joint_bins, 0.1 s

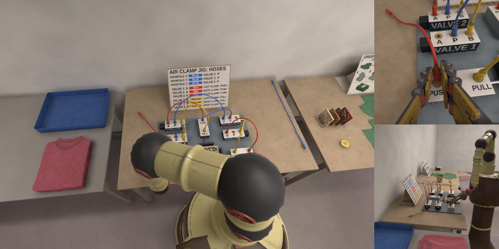R joints -48 16 86 78 -116 48 0, 445 180 93, 72 -20 -67, -27 -96 0, 15. Torso joints 431. Base. Camera 43 174 1107, 49 -15 -86, -29 -96 0

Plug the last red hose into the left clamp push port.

128 129 128 127 128 128 129 0 128 128 128 128
